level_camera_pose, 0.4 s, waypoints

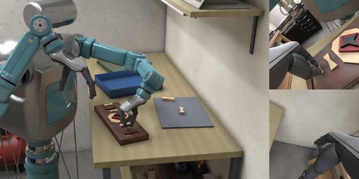R -180 434 1034, 0 100 0, 91 0 -41, 96, tips 15 -12 123, 21 106 124, 4 106 125. L -20 714 1331, 0 100 0, 92 0 40, 0, tips 15 -35 124, 16 -57 125, 6 -44 74. Base. Camera 1588, 0 38 92, 100 -1 0
R455609508500600500591500459096t500500500i500500500m500500500 L495679583500600500592500540000t500500500i500500500m500500500 B500500500

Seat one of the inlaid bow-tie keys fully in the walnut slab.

L495683584500600501592500540001t501501500i499499501
